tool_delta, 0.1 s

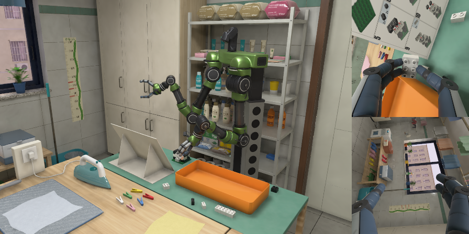R -264 435 2187, -100 0 0, 0 -100 0, 106, tips 0 -63 146, 12 61 147, -12 61 147. L 30 721 1593, -67 65 -36, 29 68 67, 25, tips 0 20 144, 12 -22 147, -12 -22 146. Base. Camera 840, 0 29 96, 100 0 0

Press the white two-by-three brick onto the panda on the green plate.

R500500500500500500499t500500500i500500500m500500500 L533532481480494445486t500472486i500528488m500528488 B500500500
